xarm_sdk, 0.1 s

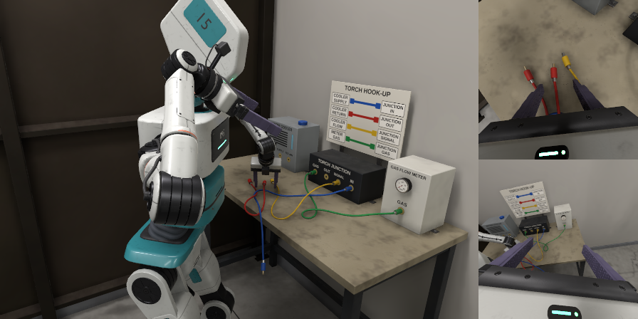R 292 -131 1285, 62 61 -50, 55 -79 -29, 128. L 231 475 840, -5 49 -87, 100 10 0, 76. Base. Camera 411 -998 1470, -19 93 -33, 98 21 1
right.set_servo_cartesian([292.4, -130.5, 1285.1, -149.8, -54.9, 9.4])
right.set_gripper_position(850)
left.set_servo_cartesian([230.7, 475.3, 839.6, -179.9, -29.4, 95.4])
left.set_gripper_position(507)
base.move(0.0, 0.0, 0.0)

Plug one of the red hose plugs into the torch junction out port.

right.set_servo_cartesian([292.4, -130.4, 1285.1, -149.8, -54.9, 9.4])
left.set_servo_cartesian([227.3, 485.2, 839.5, -179.5, -30.9, 93.8])
left.set_gripper_position(241)
base.move(0.1, 0.0, 0.0)
